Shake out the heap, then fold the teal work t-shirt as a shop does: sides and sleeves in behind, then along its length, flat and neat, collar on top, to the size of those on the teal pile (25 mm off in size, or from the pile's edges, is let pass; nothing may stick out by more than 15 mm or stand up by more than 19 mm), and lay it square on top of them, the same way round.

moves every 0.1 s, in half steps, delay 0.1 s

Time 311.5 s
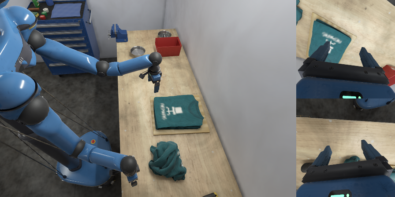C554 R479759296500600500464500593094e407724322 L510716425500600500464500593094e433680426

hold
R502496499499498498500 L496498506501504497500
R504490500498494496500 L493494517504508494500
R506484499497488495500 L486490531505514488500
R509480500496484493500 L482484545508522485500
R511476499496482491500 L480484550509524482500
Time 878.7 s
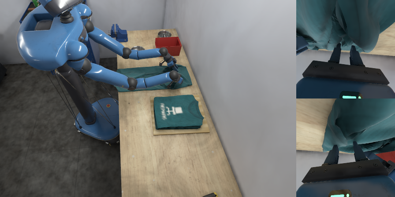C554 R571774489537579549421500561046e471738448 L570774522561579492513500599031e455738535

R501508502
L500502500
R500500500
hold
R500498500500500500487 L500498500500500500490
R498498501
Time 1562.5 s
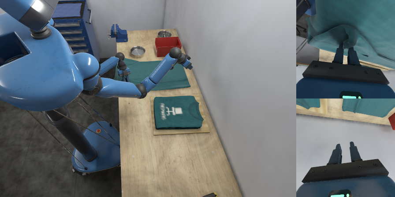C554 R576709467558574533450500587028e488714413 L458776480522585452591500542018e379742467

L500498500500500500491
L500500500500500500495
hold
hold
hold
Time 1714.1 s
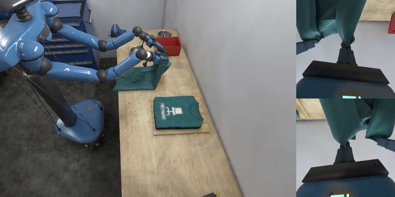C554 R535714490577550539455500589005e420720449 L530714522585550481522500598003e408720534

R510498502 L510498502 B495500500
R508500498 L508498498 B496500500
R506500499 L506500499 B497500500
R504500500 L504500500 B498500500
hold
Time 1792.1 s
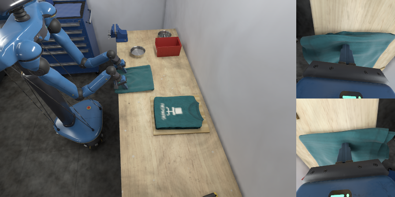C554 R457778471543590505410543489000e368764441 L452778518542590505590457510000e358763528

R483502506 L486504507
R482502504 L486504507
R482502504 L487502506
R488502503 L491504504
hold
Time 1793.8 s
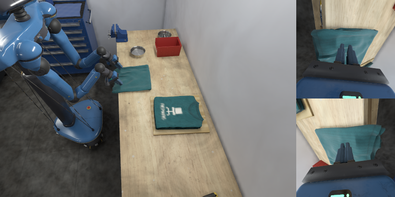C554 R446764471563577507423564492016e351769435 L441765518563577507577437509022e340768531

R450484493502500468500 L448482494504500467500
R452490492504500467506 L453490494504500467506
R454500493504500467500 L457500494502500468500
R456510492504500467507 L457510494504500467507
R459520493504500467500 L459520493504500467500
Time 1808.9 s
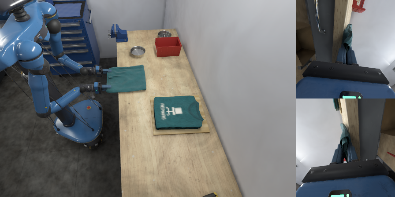C554 R426775469599509511491600499018e316762401 L420776517599510512510400501008e296763554

R489498496
R488498495
R488496497
R488498497
R489498496
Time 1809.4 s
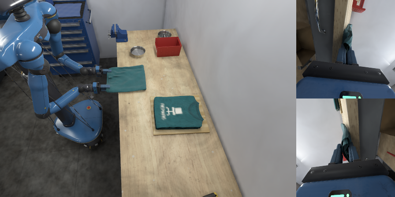C554 R423774468599509511491600499023e316761399 L420776517599510512510400501008e296763554

hold
R497500499
hold
hold
hold
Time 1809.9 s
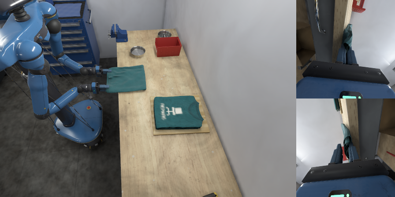C554 R422774467599509511491600499023e316761397 L420776517599510512510400501008e296763554

R501504502500502500489
R501508502500502500477
R501510502
R500510500
R500506500
hold
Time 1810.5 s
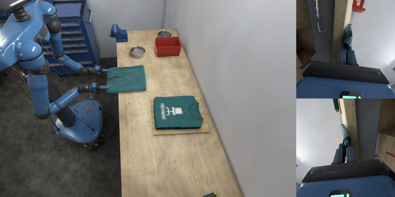C554 R422776468599509511491600499007e317761398 L420776517599510512510400501008e296763554

hold
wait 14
R507502501 L503500501
R512502503 L503504501
R515504504502498499500 L503506501499502498500
R515504504 L504504498
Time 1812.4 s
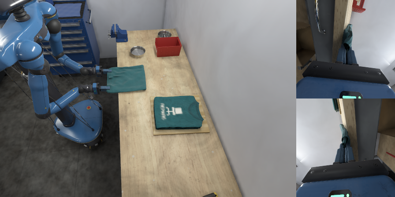C554 R423777468599509511491600499006e316762399 L421777517599510512510400501008e296763554

R513504505 L504504498
R513504505 L504504500501500497500
R512502503 L507502501
R512500501 L510500502
R512500501 L512502503
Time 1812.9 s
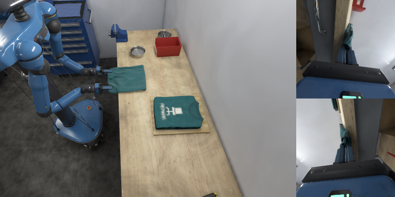C554 R427778469599508511492600500006e317763403 L422778517599508511508400501008e296764553

R514500502 L512502501
R514502502 L512500501
R512502501 L512500503
R512502501 L512500501
R512500503 L512500501
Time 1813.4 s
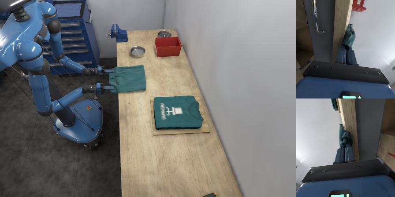C554 R431778469599508512492600500006e317764406 L425778518599508511508400501008e298764550

R514500502 L512500503
R513502500 L514502502
R513502500 L513502500
R514502502 L513502500
R515502504 L514502502
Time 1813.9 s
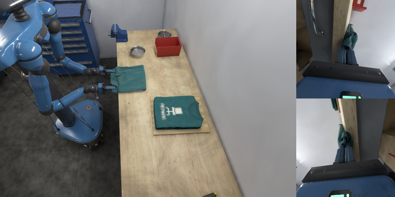C554 R434778469599508512492600500006e318765408 L428778518599508511508400501008e300765548

R517502503 L514502502
R516502501 L514500502
R514504502 L512500503
L510502502
hold
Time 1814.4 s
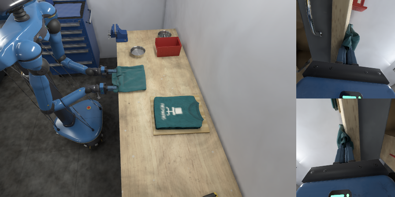C554 R437778470599508512492600500006e319766411 L431778518599508511508400501008e302766546

hold
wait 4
R504504500 L500502500
R500504500 L497500499
R493502499 L493500499
R488500499 L489498501
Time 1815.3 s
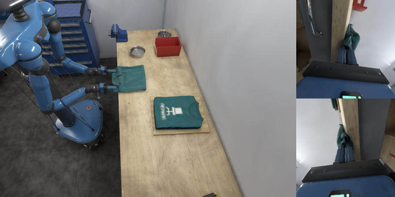C554 R436778470599508512492600500006e319766410 L431778518599508511508400501008e301766546

R484500499 L487496500
R481498498498500501500 L486496498
R480498496 L486498498
R481498498 L486498498499500503500
R483496497 L486496498
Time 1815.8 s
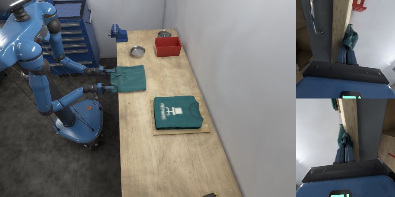C554 R432778469599509511491600499006e317764406 L428778518599508511508400501008e299765548

R483496497 L487496500
R480498496 L486496498
R480496496 L486496498
R481496498501500502500 L486496498
R481498498 L486496498
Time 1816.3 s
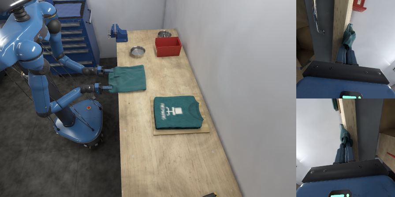C554 R427777468599509511491600499006e316763402 L424777517599510511509400501008e297764551

R486498498 L488498499500498500500
R490498498 L493498499
L497498499
R498500501
hold
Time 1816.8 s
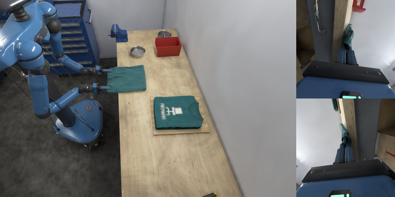C554 R423777468599509511491600499006e316762399 L421776517599510512510400501008e296763553

hold
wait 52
L498496501
L497494499499502498510
L497494499501502497508
L498494501502500499516
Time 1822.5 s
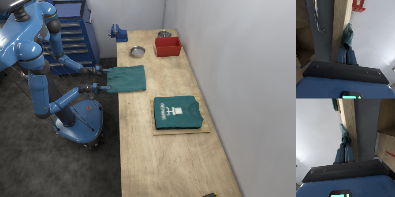C554 R423777468599509511491600499006e316762399 L421776517599509511509400501008e296763554

L497492499
L496492500499500498500
L492496502
L487498502
L485498501
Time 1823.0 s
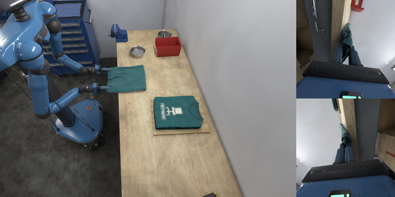C554 R423777468599509511491600499006e316762399 L419774517599508511508400501024e295763555

L486498503
L486498503
L487498500
L491498500
hold
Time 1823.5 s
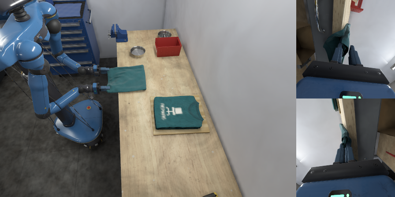C554 R423777468599509511491600499006e316762399 L415774517599508511508400501024e293761558

L500500500
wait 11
L502504499500500500488
L504508500501500502476
L504510500
L504510500
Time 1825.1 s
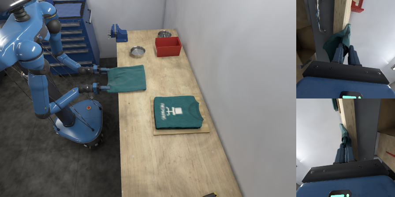C554 R423777468599509511491600499006e316762399 L416775517599509511509400501013e293761558

L503506501
hold
hold
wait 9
R500494500 L500496500
R500490500498500501500 L502490499501500502500
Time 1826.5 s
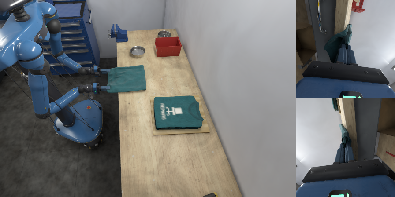C554 R423776468599509511491600499006e316762399 L416776518599509511509400501005e294762557

R499486498499500503500 L503486501500500504500
R500480500500500504500 L503482501
R502478499500500504500 L503480501500500504500
R502478499499500503500 L504480500500500504500
R500484500499500503500 L504484500499500503500
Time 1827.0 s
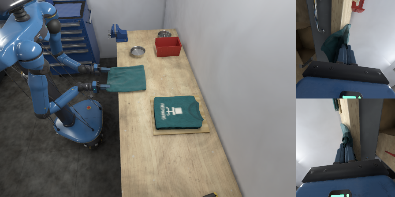C554 R423772468599513511488599498006e316761399 L417772518599512511512401501005e293762557

R500488500 L503488501499500503500
hold
hold
hold
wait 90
R497510499501502497500 L497510499501500497500
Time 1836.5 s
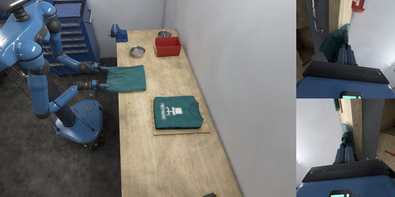C554 R423770468598514511487599498006e316761399 L418770518598514511514401502005e293762556

R495520498502502495500 L495520498502500495500
R495524498502500495500 L495526498501500493500
R496522500500500496510 L496524500499500494500
R496512500500500496503 L496514500
R498500501501500497510
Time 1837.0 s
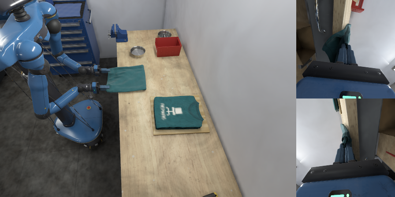C554 R422775468599510511490600499006e316761398 L417775518599509511509400501005e294762557

R500496500
R500494500501500502517
R500494500
R499494498
R499496494
